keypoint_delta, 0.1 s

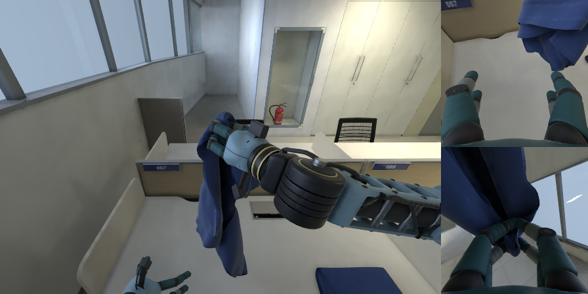R -1 170 362, -50 3 87, -83 -31 -46, 0, tips 19 -2 131, 19 6 132, -19 9 130, -19 -8 129. L -159 571 265, 24 61 75, 95 0 -31, 112, tips 19 66 131, 19 -66 131, -19 -66 131, -19 66 131. Base. Head 0 30. Camera 1610, 0 50 87, 100 0 0

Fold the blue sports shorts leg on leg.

R500500500504500501497497497t500529479i500458463m500463471r500537472 L546514495511462517514463523 B500500500
